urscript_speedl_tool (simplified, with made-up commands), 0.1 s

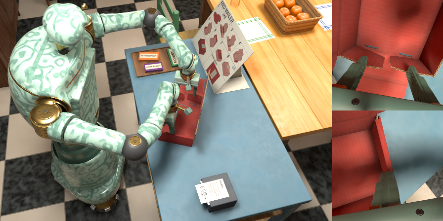R 20 1126 690, 8 95 -29, -23 -26 -94, 0. L 91 1129 910, 1 100 0, -98 1 22, 69. Base. Camera 1213, 0 82 58, 100 1 0

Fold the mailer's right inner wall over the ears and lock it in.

right: speedl(in_tool([-0.004, -0.009, 0.027, 0.00, 0.00, 0.00]), a=5)
right: rq_move(255)
left: speedl(in_tool([-0.023, -0.007, -0.060, -0.03, 0.08, -0.15]), a=5)
left: rq_move(92)
set_base([0.000, 0.000, 0.00])
